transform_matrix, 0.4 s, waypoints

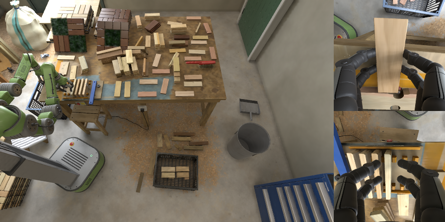R 480 99 863, 5 -7 -100, -50 86 -8, 31, tips 19 -24 147, 18 24 147, -18 24 147, -18 -23 147. L 500 426 764, -1 0 -100, 84 54 0, 43, tips 18 29 146, 18 -30 146, -18 -30 146, -18 29 146. Base. Camera 126 -972 2091, 40 20 -89, 47 -88 2
right matrix: -0.863 -0.502 0.048 0.480 -0.505 0.861 -0.068 0.099 -0.007 -0.083 -0.997 0.863; gripper: 0.031; thumb: 0.019 -0.024 0.147; index: 0.018 0.024 0.147; middle: -0.018 0.024 0.147; ring: -0.018 -0.023 0.147
left matrix: -0.541 0.841 -0.005 0.500 0.841 0.541 -0.001 0.426 0.002 -0.005 -1.000 0.764; gripper: 0.043; thumb: 0.018 0.029 0.146; index: 0.018 -0.030 0.146; middle: -0.018 -0.030 0.146; ring: -0.018 0.029 0.146
base: 0.000 0.000 0.000

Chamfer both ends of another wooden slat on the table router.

right matrix: -0.543 -0.814 0.206 0.475 -0.837 0.545 -0.051 0.111 -0.070 -0.200 -0.977 0.877; gripper: 0.029; thumb: 0.019 -0.023 0.147; index: 0.018 0.022 0.147; middle: -0.018 0.022 0.146; ring: -0.018 -0.022 0.146
left matrix: -0.548 0.836 -0.002 0.527 0.836 0.548 -0.001 0.442 0.000 -0.003 -1.000 0.764; gripper: 0.028; thumb: 0.018 0.001 0.135; index: 0.018 0.009 0.129; middle: -0.018 0.009 0.129; ring: -0.018 -0.009 0.129
